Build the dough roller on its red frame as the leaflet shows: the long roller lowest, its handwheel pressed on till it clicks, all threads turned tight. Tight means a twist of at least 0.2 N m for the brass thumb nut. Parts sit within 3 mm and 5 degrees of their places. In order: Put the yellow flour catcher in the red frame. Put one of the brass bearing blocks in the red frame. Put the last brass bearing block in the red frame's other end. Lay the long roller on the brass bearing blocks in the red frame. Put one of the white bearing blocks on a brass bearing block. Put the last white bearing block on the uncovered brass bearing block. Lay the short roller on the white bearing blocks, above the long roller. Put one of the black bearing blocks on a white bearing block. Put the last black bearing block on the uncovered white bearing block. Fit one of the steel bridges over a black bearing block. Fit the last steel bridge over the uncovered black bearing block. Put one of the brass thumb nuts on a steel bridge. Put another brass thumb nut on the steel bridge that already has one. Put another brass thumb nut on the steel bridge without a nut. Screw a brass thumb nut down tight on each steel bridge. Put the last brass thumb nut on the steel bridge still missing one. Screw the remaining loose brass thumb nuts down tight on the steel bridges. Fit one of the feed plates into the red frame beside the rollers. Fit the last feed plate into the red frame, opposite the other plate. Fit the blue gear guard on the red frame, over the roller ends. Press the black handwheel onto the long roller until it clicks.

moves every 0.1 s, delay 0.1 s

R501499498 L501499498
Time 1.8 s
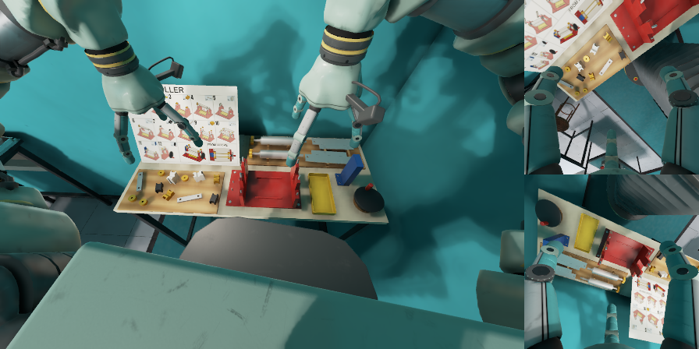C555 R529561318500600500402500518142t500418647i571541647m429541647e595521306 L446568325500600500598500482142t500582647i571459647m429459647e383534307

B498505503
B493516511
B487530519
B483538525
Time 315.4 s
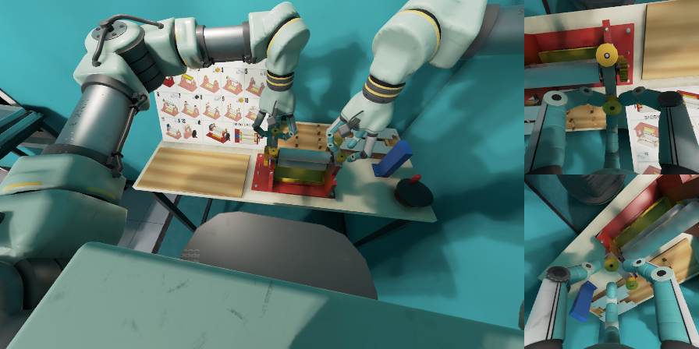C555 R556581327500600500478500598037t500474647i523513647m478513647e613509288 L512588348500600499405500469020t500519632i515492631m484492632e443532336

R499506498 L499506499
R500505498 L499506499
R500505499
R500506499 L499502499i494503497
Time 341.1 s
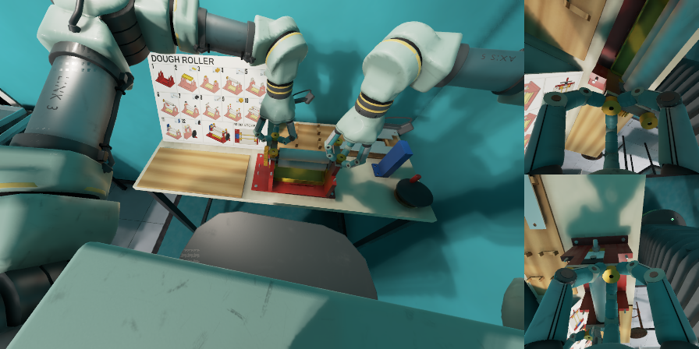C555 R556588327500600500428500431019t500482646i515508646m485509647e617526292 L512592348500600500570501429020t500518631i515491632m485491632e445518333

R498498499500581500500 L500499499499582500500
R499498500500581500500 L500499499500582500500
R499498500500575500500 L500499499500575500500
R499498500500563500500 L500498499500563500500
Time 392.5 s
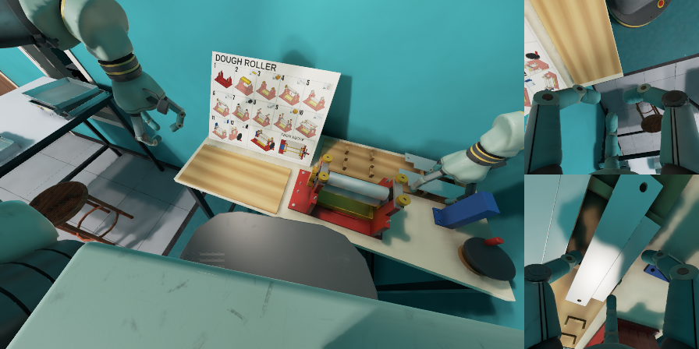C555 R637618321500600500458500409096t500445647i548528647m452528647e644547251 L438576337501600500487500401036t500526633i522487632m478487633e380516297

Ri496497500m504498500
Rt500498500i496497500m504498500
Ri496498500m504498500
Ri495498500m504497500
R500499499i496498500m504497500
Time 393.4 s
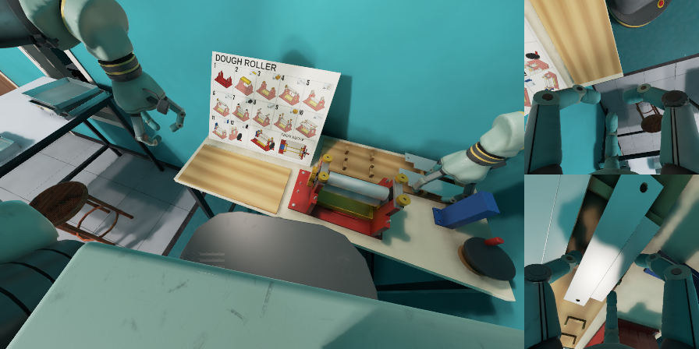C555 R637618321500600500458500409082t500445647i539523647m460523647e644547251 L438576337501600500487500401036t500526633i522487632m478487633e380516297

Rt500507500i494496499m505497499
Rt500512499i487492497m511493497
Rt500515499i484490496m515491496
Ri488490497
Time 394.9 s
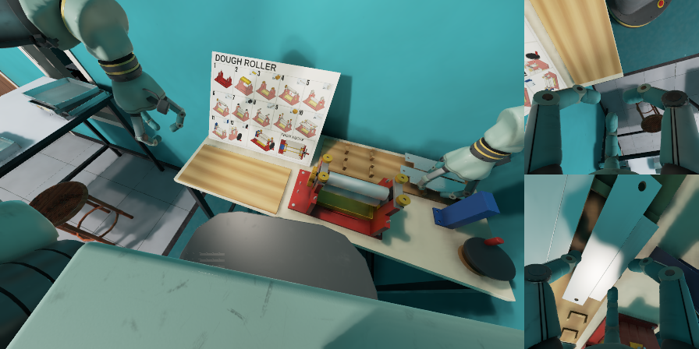C555 R636614321499600499458499409067t500444646i528519645m471519645e644546252 L438576337501600500487500401036t500526633i522487632m478487633e379516297

R433467522487498505500
R427468524486498505500
R424467524485498506500e464480564
R424467524486498506500e459479563
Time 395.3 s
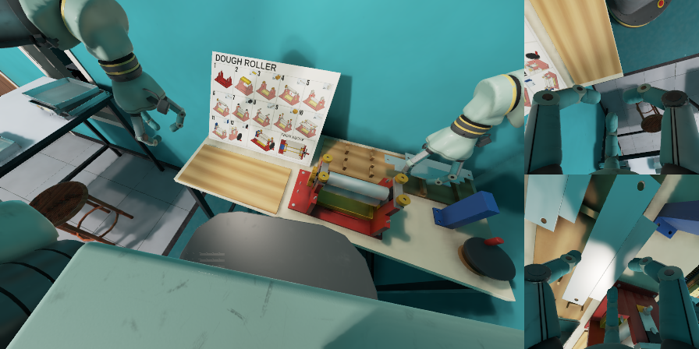C555 R617604327495599487460486409068t500444646i529518646m470519646e638541267 L438576337501600500487500401036t500526633i522487632m478487633e380516297

R423468521486498506500
R422472511486498506500
R422477498485498506500
R428485482485498507500
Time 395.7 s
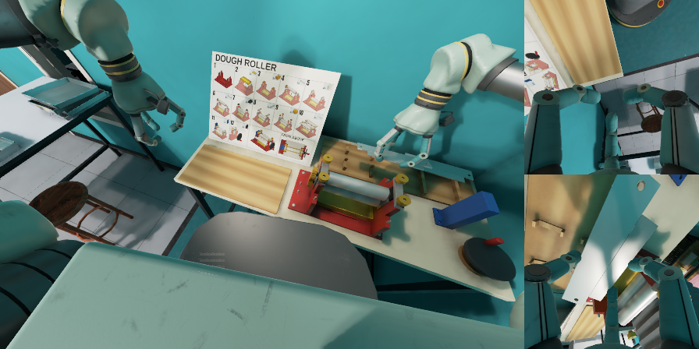C555 R594595334489595472463470412068t500444646i529518646m471518646e626535284 L438576337501600500487500401036t500526633i522487632m478487633e380516297

R437491471487498506500
R451499468490499505500
R464505472492499504500
R479508482
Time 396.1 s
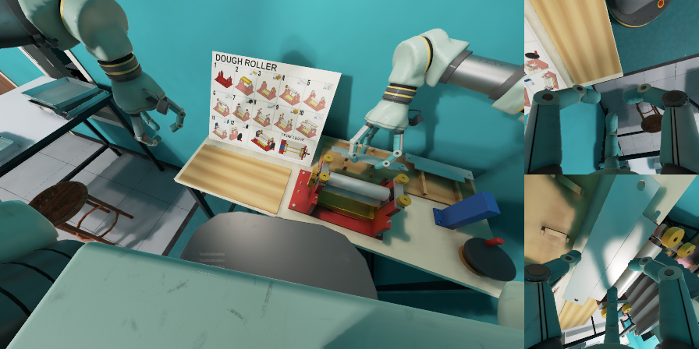C555 R573591327484589458467455417068t500444646i529518646m471518646e620535292 L438576337501600500487500401036t500526633i522487632m478487633e380516296

R489509490
R497506496
hold
hold
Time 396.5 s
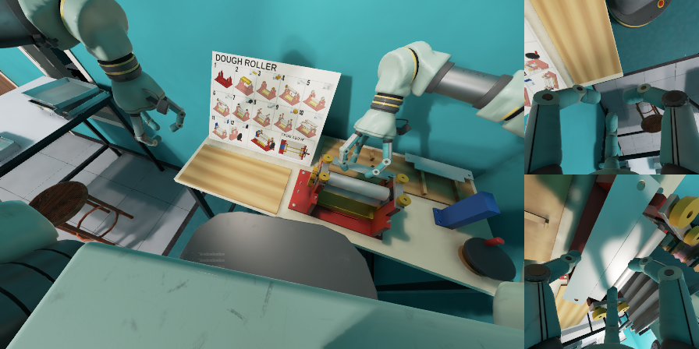C555 R567594323483587454469451419068t500444646i529518646m471518646e619539293 L438576337501600500487500401036t500526633i522487632m478487633e380516297

hold
R500499499
hold
R500499499
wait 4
R501499498
hold
hold
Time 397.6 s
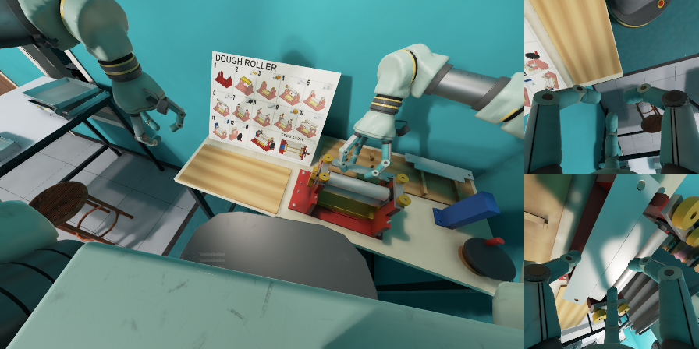C555 R567595323482587454469451419068t500444646i529518646m471518646e619539293 L438576337501600500487500401036t500526633i522487632m478487633e380516297

R501499499
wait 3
R500500498
R500502497
R500504496
R500505496
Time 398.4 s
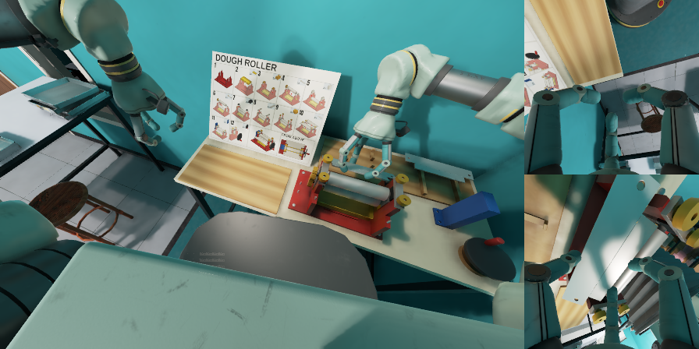C555 R567595323482587454469451419068t500444646i529518646m471518646e619539293 L438576337501600500487500401036t500526633i522487632m478487633e380516297

hold
hold
hold
hold
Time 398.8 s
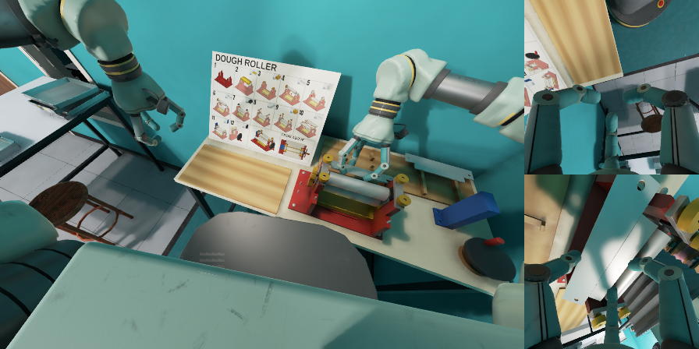C555 R567597322482587454469451419068t500444646i529518646m471518646e620540292 L438576337501600500487500401036t500526633i522487632m478487633e380516297

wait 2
R500500498
R500501499
hold
R500501499
R500501498
R500501498
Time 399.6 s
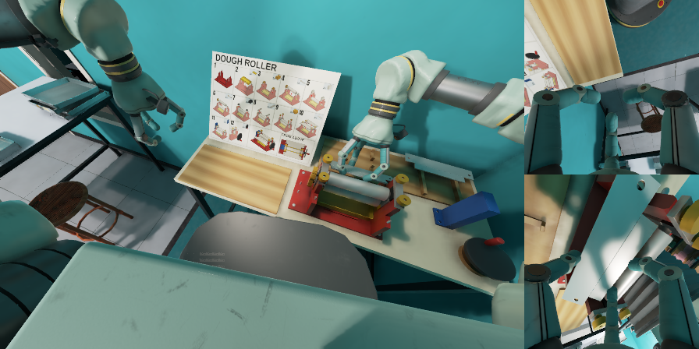C555 R567597322482587454469451419068t500444646i529518646m471518646e620541292 L438576337501600500487500401036t500526633i522487632m478487633e380516297

hold
R500498499
hold
hold
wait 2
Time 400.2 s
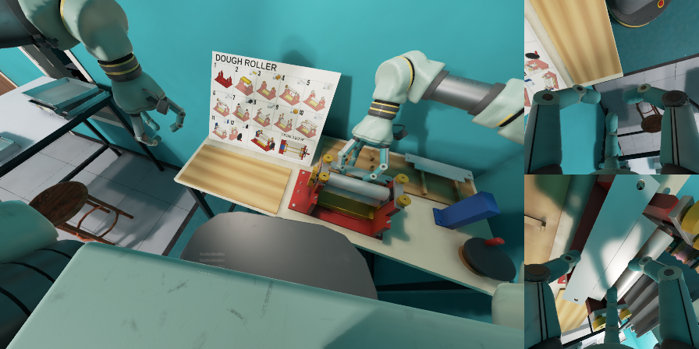C555 R567597322482587454469451419068t500443646i529518646m471518646e620541293 L438576337501600500487500401036t500526633i522487632m478487633e380516296

hold
R500499498
R500500498
R500501498
hold
R501502498
R501502498
R501502498
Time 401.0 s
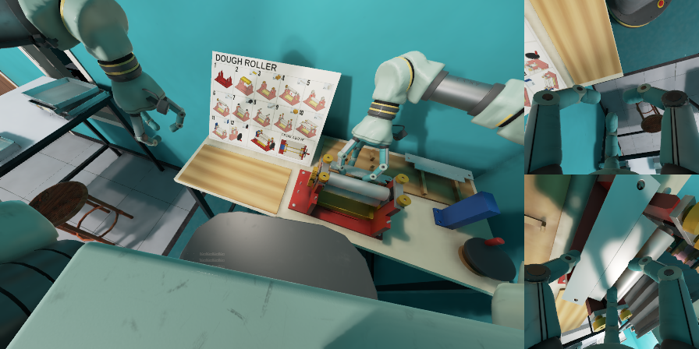C555 R567598322482587455469451419068t500443646i529518646m471518646e620541292 L438576337501600500487500401036t500526633i522487632m478487633e380516296

R500501498
hold
hold
hold
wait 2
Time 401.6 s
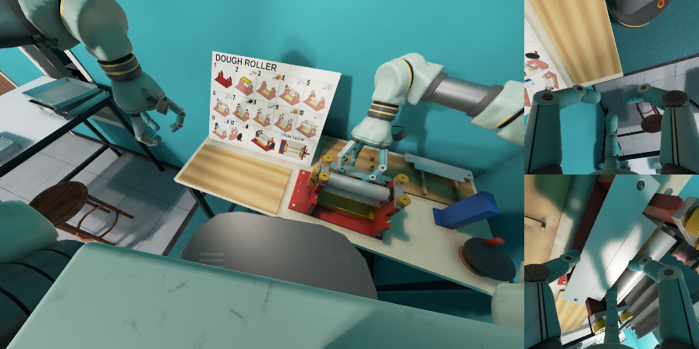C555 R567598322482587454469451419068t500443646i529518646m470518646e620541292 L438576337501600500487500401036t500526633i522487632m478487633e380516296

R500499499
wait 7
Rt500513499i498495499m501495499
R500500498t500504500i500498500m500498500
Rt500499500i501500500m499500500
Rt500498500i503501500m497501500
Rt500497500i504501500m496501500
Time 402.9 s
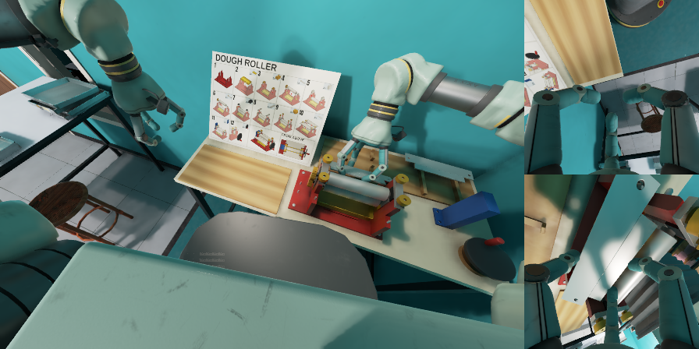C555 R567599322483587454469451419069t500442646i529518646m471518646e620541293 L438576337501600500487500401036t500526633i522487632m478487633e380516296

hold
hold
R501498499t500501500i504502501m496502501
R502489503t500504500i504502501m495502501
R505479509t500503500i506503501m493503501
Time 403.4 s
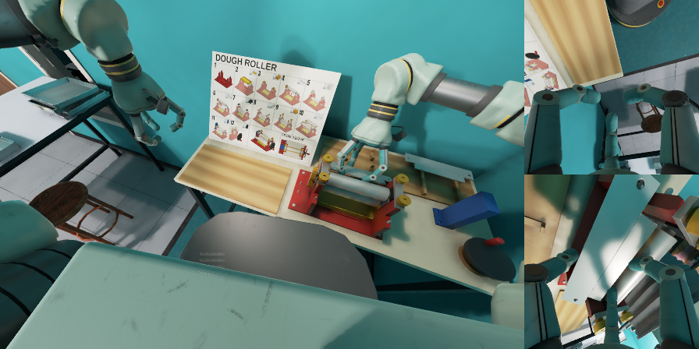C555 R567599322482587454469451419072t500439646i530518645m470519645e620542293 L438576337501600500487500401036t500526633i522487632m478487633e380516297

R510468515500501499500t500494500i523513500m478512500
R515463517500504498500t500484500i526515500m475514500
R524467516500515492500t500479500i526514500m475514500
R534474512500527486500t500488500
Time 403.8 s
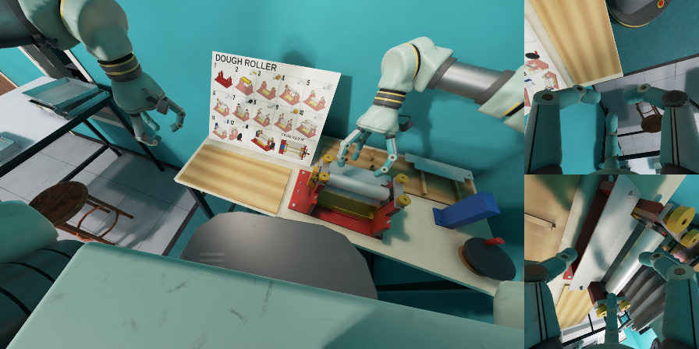C555 R569591326483587454468451419105t500434646i550529647m450529647e618536294 L438576337501600500487500401036t500526633i522487632m478487633e380516297

R544483507500538481500t500499500
R550489504500544478500
R553495502500547477500
R553499502500548477500
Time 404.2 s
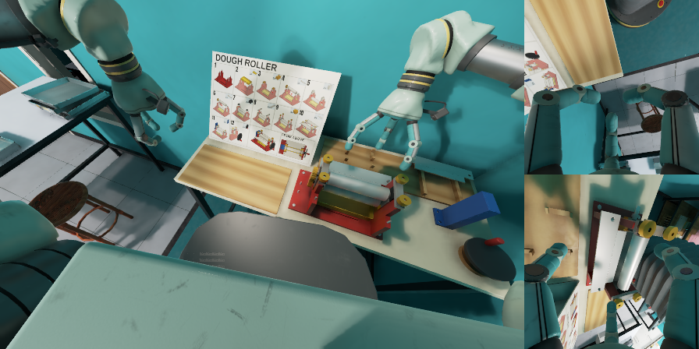C555 R581585330483590460435459436134t500424647i564537647m436537647e621531289 L438576337501600500487500401036t500526633i522487632m478487633e380516296

R553503502501549478500
R553506503501549480500
R553509503502550481500
R553511503502550482500
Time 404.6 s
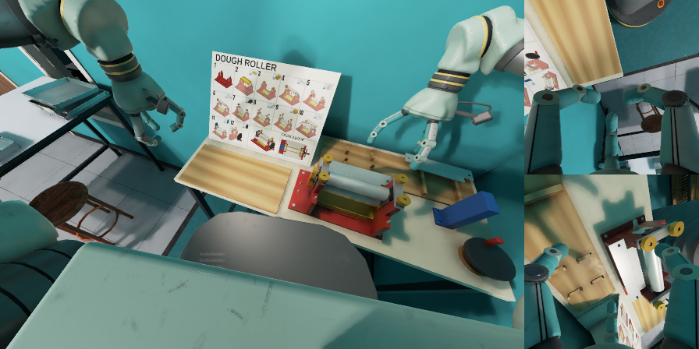C555 R598585331486594469404479479133t500425646i565537647m436537647e627531282 L438576337501600500487500401036t500526633i522487632m478487633e380516297

R552513502503551482500
R552513502503551483500
R552513502503551485500
R552513502504552487500
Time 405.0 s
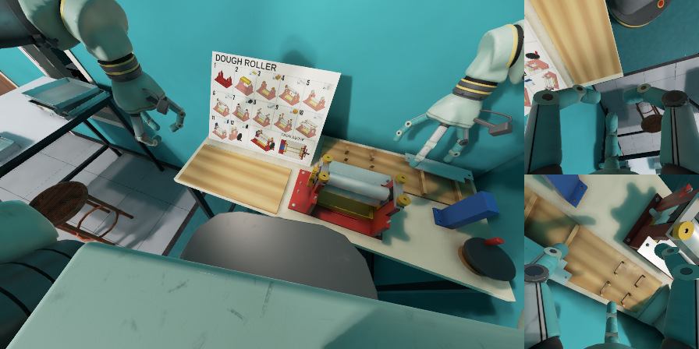C555 R614589333490597477405498532133t500425646i565537647m436537647e632534276 L438576337501600500487500401036t500526633i522487632m478487633e380516297

R552514502505552488500
R552514502505552488500
R552513502505552490500
R552513502506553491500
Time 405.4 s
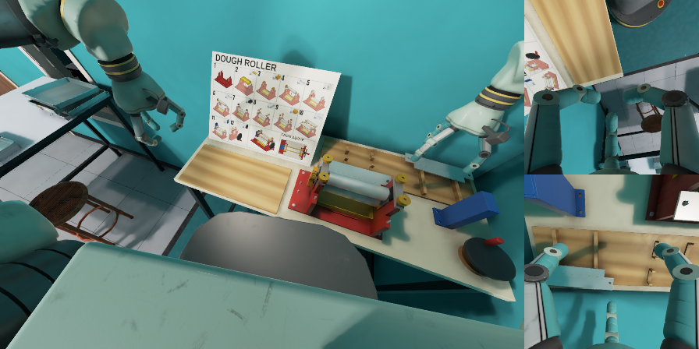C555 R630594334493599486437506578133t500425646i565537647m436537647e636539271 L438576337501600500487500401036t500526633i522487632m478487633e380516297

R552513503506553493500
R552513502507553494500
R549512502507550495500
R545512502507546495500
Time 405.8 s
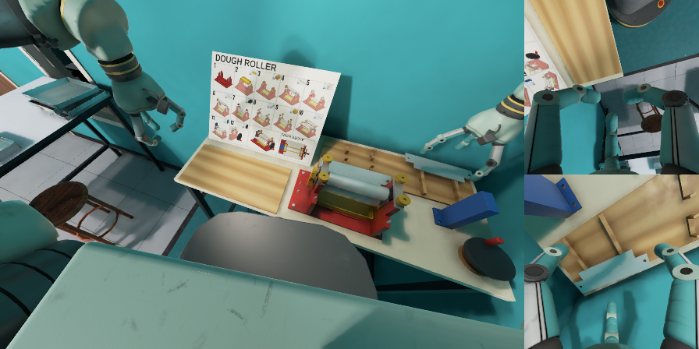C555 R647599336496600495490504599133t500425646i565537647m436537647e638543268 L438576337501600500487500401036t500526633i522487632m478487633e380516297

R536513501506538496500
R527514501504528497500
R516513500503517498500
R508511500
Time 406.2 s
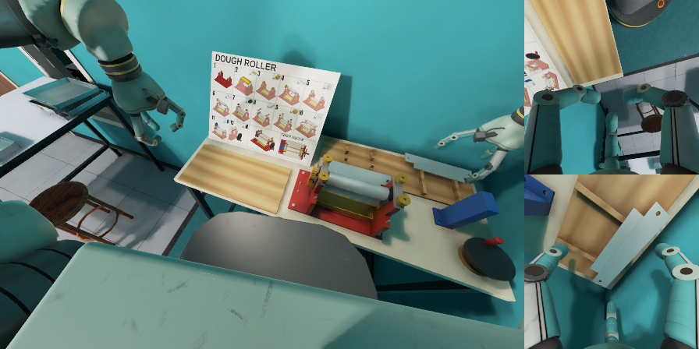C555 R660603336500600502534498594133t500425646i565537647m436537647e638547268 L438576337501600500487500401036t500526633i522487632m478487633e380516297

R502507500
hold
R499500499
hold
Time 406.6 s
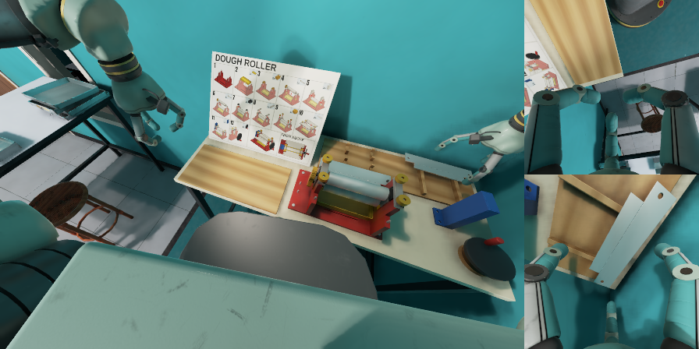C555 R662606337501600504541496591133t500425646i565537647m436537647e638549268 L438576337501600500487500401036t500526633i522487632m478487633e380516297

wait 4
R498498499
hold
hold
hold
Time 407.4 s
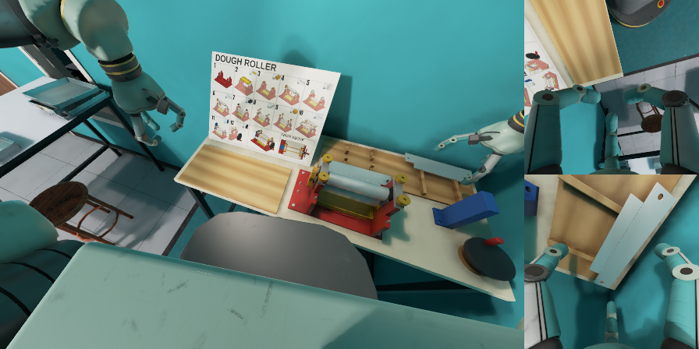C555 R662606337501600504541496591133t500425646i565537647m436537647e638549267 L438576337501600500487500401036t500526633i522487632m478487633e380516297

hold
R499508502
R500518504499500500500
R500528505
R500531504
R500526501
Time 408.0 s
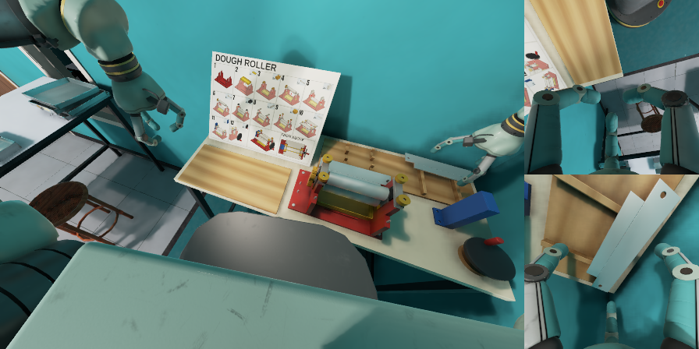C555 R662611338501600503541497591133t500425646i565537647m436537647e637551270 L438576337501600500487500401036t500526633i522487632m478487633e380516297

R499519500
R499510499
hold
hold
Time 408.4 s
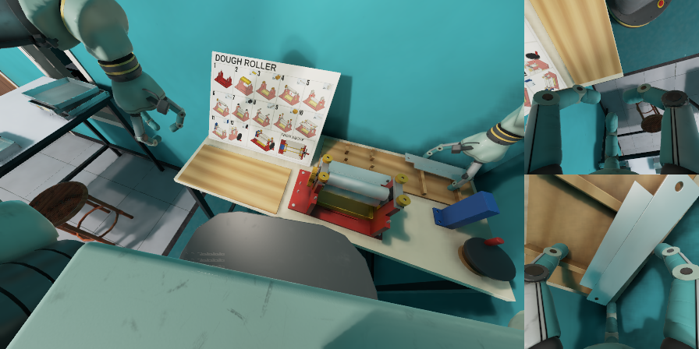C555 R662618339501600503541497591133t500425646i565537647m436537647e636555271 L438576337501600500487500401036t500526633i522487632m478487633e379516297

Rt500505500i497498500m503498500
Rt500506500i496498500m504498500
Ri496498500m504498500
Rt500502500i496498500m504498500
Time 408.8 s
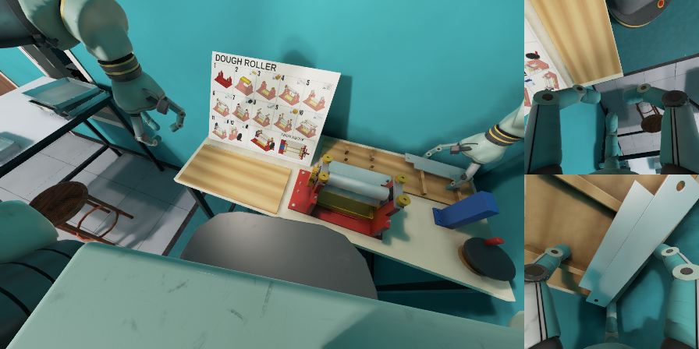C555 R662619339501600503541497591127t500429647i562536647m438536647e636555271 L438576337501600500487500401036t500526633i522487632m478487633e380516297

Rt500502500i496498500m504498500
Rt500502500i496498500m504498500
Rt500503500i496497500m504497500
Rt500503500i496497500m504497500
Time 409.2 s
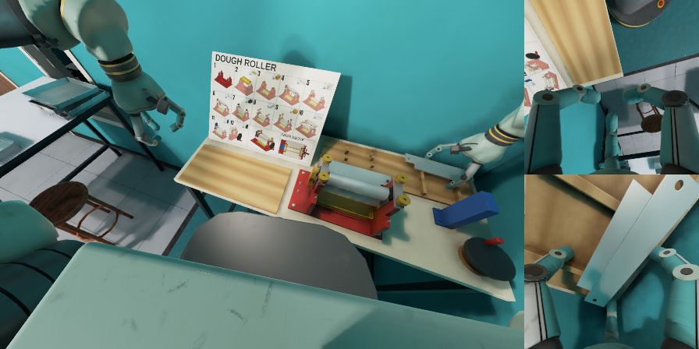C555 R662619339501600503541497591117t500433647i557534647m443533647e636555271 L438576337501600500487500401036t500526633i522487632m478487633e380516297

Rt500503500i496497500m504497500
Rt500503500i496497500m504498500
Rt500503500i496497500m504498500
Rt500503500i496497500m504498500
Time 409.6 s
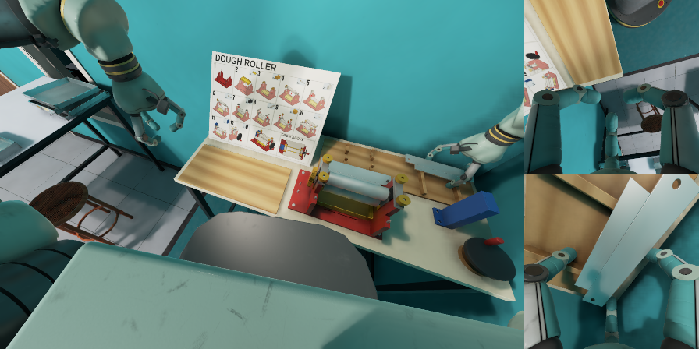C555 R662619339501600503541497591107t500437647i553531647m448530647e636555271 L438576337501600500487500401036t500526633i522487632m478487633e380516297

Rt500504500i496497500m504497500
Rt500504500i496497500m504497500
Rt500504500i496497500m504497500
Rt500504500i495497500m504498500
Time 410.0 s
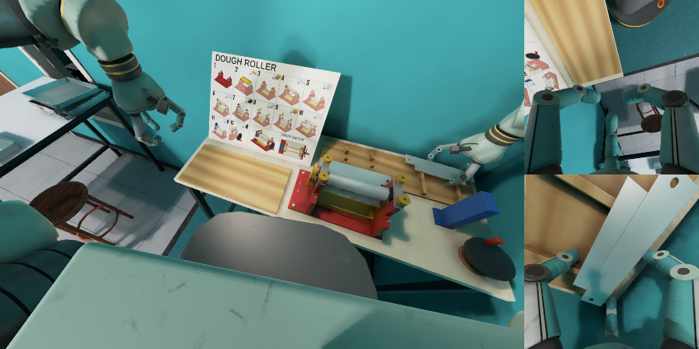C555 R662619339501600503541497591097t500441646i549528646m453527647e636555271 L438576337501600500487500401036t500526633i522487632m478487633e380516297

Rt500504500m505498500
Rt500504500i496497500m504498500
Rt500503500i496497500m504497500
Rt500504500i496497500m504497500
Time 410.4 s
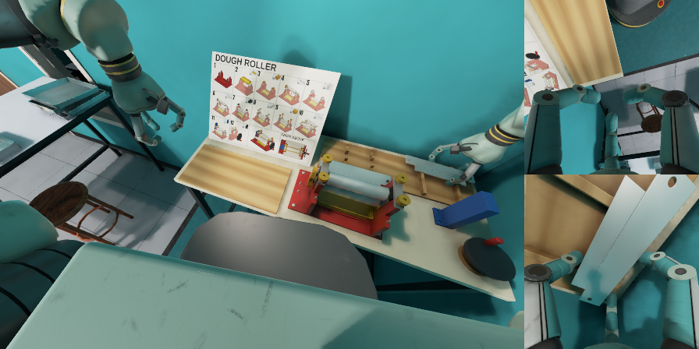C555 R662619339501600503541497591086t500446646i544525646m458525647e636555271 L438576337501600500487500401036t500526633i522487632m478487633e380516297

Rt500499500i496497500m504497500
Ri496497500m499500500
Ri496497500m499500500
Ri496497500
Ri496497500
Ri496497500
Ri496497500
Ri496497500
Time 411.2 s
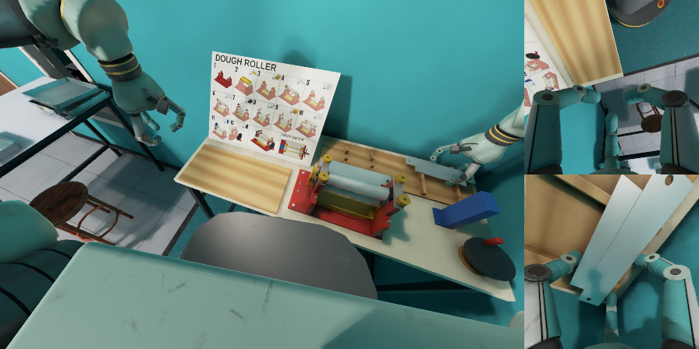C555 R662619339501600503541497591082t500445646i538522647m459523647e636555271 L438576337501600500487500401036t500526633i522487632m478487633e380516297

Ri496497500
Rt500505500i497497499m504498499
Rt500510500i492494498m510494499
Rt500515499i486490496m516491497
Rt500515499
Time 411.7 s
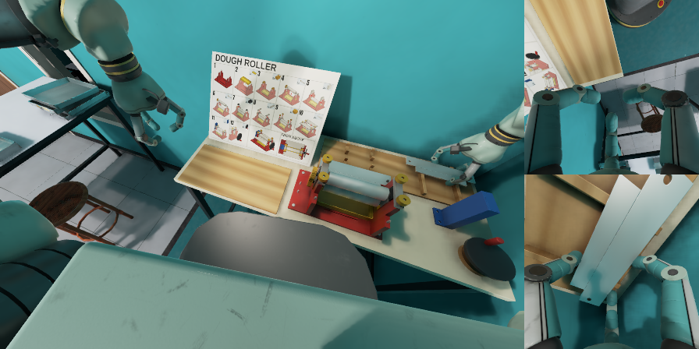C555 R662619339501600503541497591075t500446647i533521646m464522646e636555271 L438576337501600500487500401036t500526633i522487632m478487633e380516297

Rt500518498i489488496m510490497
Ri493488497m505490498
Rt500517498i495488497m504490498
Ri495487497m503489498
hold
Ri496486497
hold
Ri497486498m502489499
R499493498
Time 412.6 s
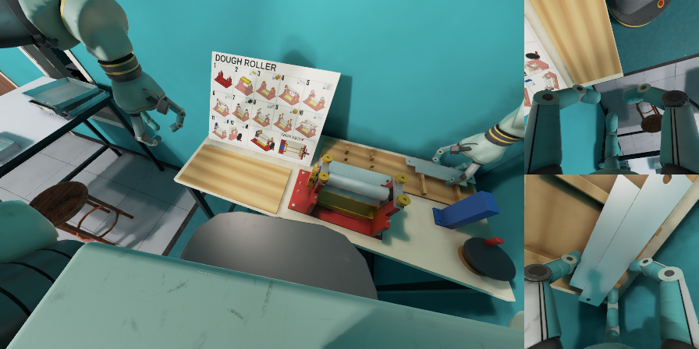C555 R662619339501600503541497591068t500446646i528520645m469520645e636555271 L438576337501600500487500401036t500526633i522487632m478487633e380516297

R499484498
R498471496i498486497m501489498
R497460493
R494448487
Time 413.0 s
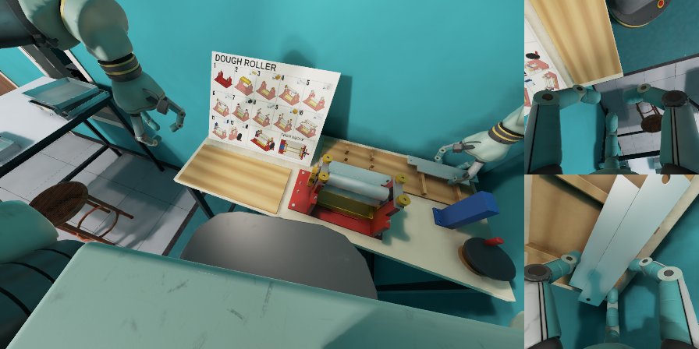C555 R662616338501600503541497591068t500445646i528519646m469520646e636554270 L438576337501600500487500401036t500526633i522487632m478487633e379516297

R493439481
R491435479
R491437479
R492445481i498487498m500489499
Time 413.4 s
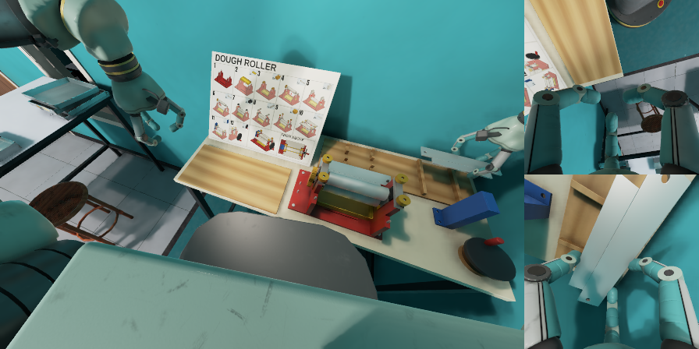C555 R660599334502600503541496591068t500445646i528519646m469519645e640545264 L438576337501600500487500401036t500526633i522487632m478487633e379516297

R493456485
R495467488
R496477492
R498485494
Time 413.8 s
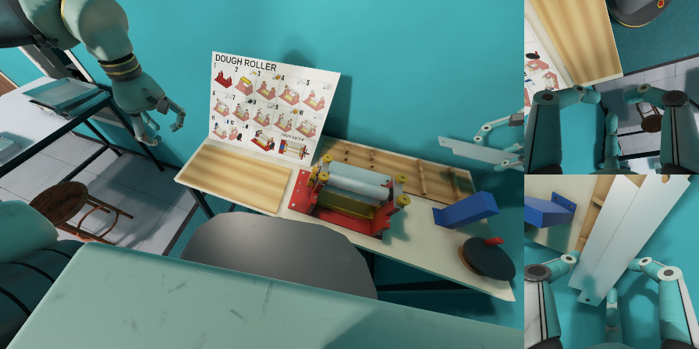C555 R658584329502600503541497591068t500445646i528518646m468519646e641539260 L438576337501600500487500401036t500526633i522487632m478487633e380516297

hold
hold
hold
hold
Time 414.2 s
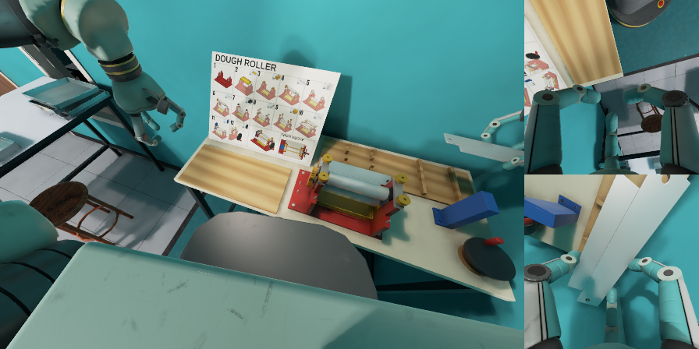C555 R658581328501600503541497591068t500445646i528518646m468519646e641537259 L438576337501600500487500401036t500526633i522487632m478487633e380516297

hold
B497503498
B490510491
B480521480
B470532470
B462540463
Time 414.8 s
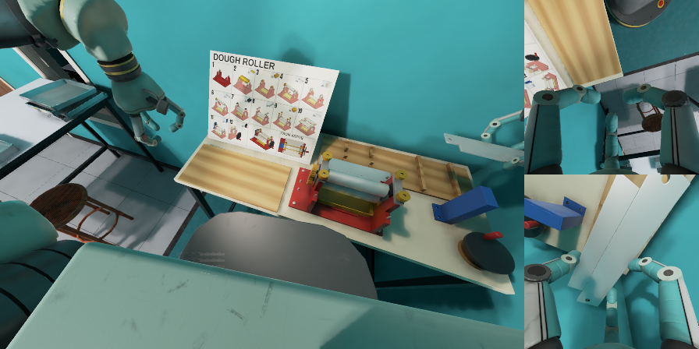C556 R657582327501600502541498591068t500445646i528518646m468519646e639537257 L437576337500600500487500401036t500526633i522487632m478487633e377516295

B457545459
B456546458
B459544460
B464537465
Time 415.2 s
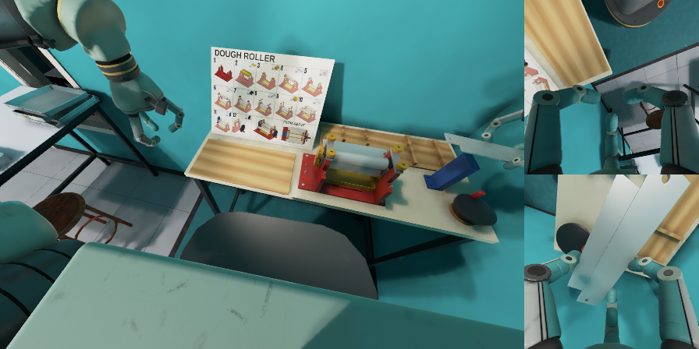C555 R658580328502600503541496591068t500445646i528518646m468519646e642537259 L438576337501600500487501401036t500526633i522487632m478487633e379517297

R501501503 B473529473
B483518484
hold
hold
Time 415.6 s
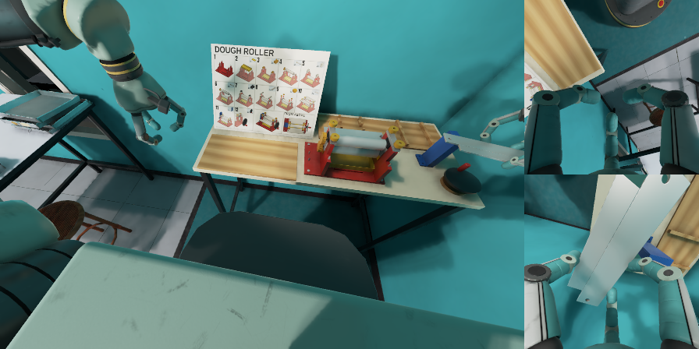C555 R658580329502600503541497591068t500445646i528518646m468519646e642537261 L439576338501600500487500401036t500526633i522487632m478487633e381516299

hold
hold
hold
hold
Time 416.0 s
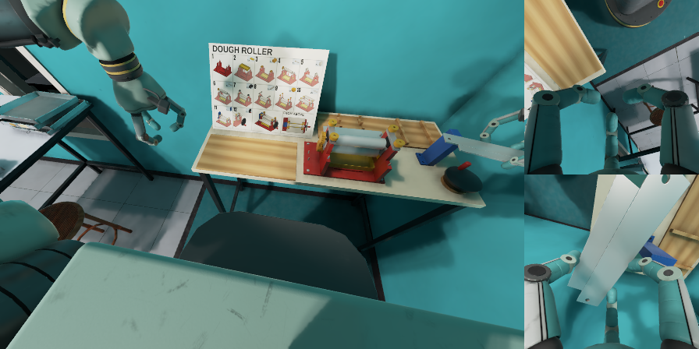C556 R658582328501600502541497591068t500445646i528518646m468519646e640537259 L438576337500600500487500401036t500526633i522487632m478487633e379516296

hold
hold
hold
hold
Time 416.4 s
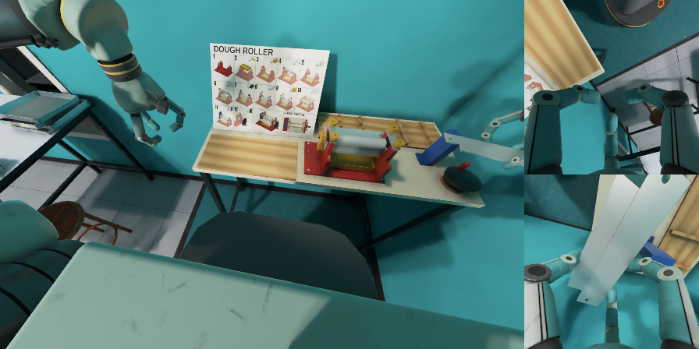C555 R658581328501600503541497591068t500445646i528518646m468519646e641537259 L438576337501600500487500401036t500526633i522487632m478487633e380516297

hold
hold
R491498497501493499500
R483498496502484499500
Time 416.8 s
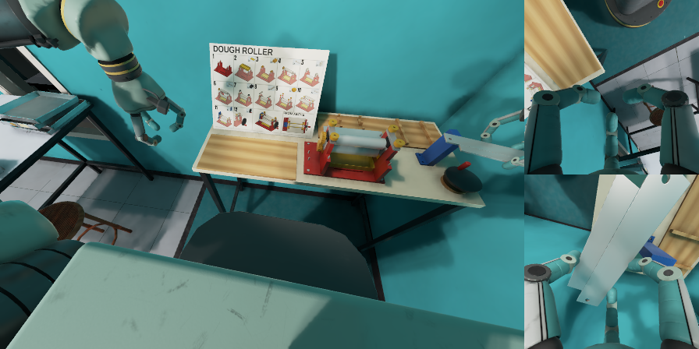C555 R658581328501600503541497591068t500445646i528518646m468519646e641537259 L438576337501600500487500401036t500526633i522487632m478487633e379516297

R470498493503471497500
R461498491504461497500
R453498489505453496500
R449498488506449495500
